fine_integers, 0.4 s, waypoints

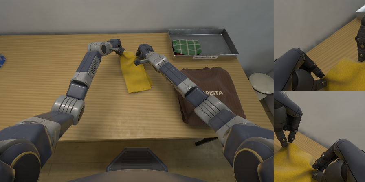R 701 -9 867, 39 33 -86, 87 17 46, 0, tips 15 36 124, 22 51 126, 5 50 127, -13 47 122, -27 49 109. L 724 101 872, 22 -23 -95, -95 18 -26, 0, tips 15 -38 125, 17 -52 126, 6 -45 63, -10 -43 56, -22 -41 51. Base. Head 0 60. Camera 101 0 1479, 49 0 -87, 0 -100 0
70102,-912,86717,17867,23220,7856,0,1547,3562,12413,2173,5099,12589,497,5016,12719,-1274,4675,12181,-2724,4928,10941,72372,10102,87158,-19339,23876,-4987,0,1524,-3796,12520,1733,-5231,12596,644,-4503,6271,-960,-4252,5608,-2173,-4149,5099,0,0,0,2,10504

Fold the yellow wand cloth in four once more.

71129,-978,84834,16931,22502,8660,1,2027,7385,10411,1802,2594,11352,499,3526,11854,-1274,4671,12182,-2800,4998,10935,73892,10144,84786,-19481,23999,-4834,21,1683,-6252,11549,2041,-2921,11572,647,-4429,6283,-969,-4273,5595,-2132,-4106,5158,3,-2,0,-14,10505
